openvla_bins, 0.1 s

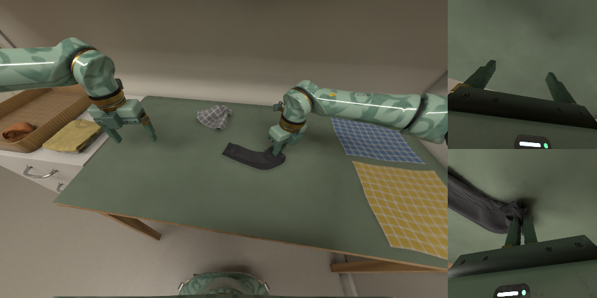R 195 9 542, -3 66 75, 89 -33 32, 8. L -273 -34 461, 1 65 76, 100 -3 1, 100. Base. Head 0 50. Camera 1253, 0 -64 -77

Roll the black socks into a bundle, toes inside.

125 128 126 133 136 124 11 128 128 128 128 128 128 231 128 128 128 128 128
